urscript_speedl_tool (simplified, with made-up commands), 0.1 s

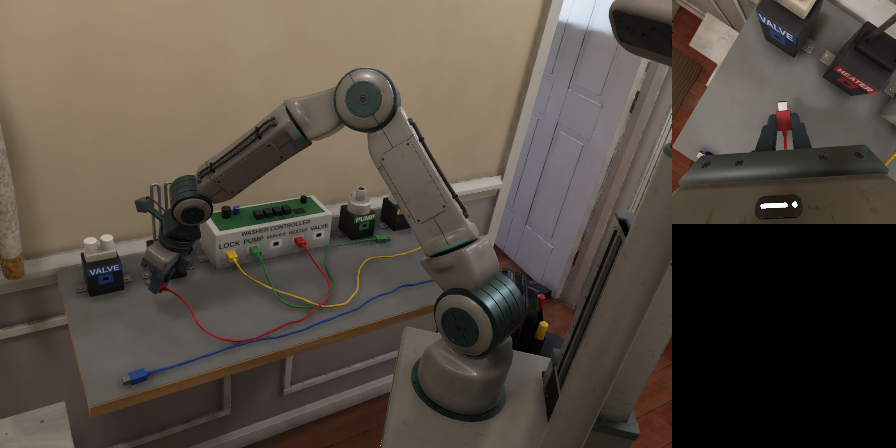R -277 700 915, -33 93 14, 38 0 92, 19. Base. Camera 779, 5 50 86, 99 -10 0

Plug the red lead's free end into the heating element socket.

speedl(in_tool([-0.007, 0.103, 0.014, -0.31, -0.06, 0.63]), a=5)
rq_move(253)
set_base([0.000, 0.000, 0.00])
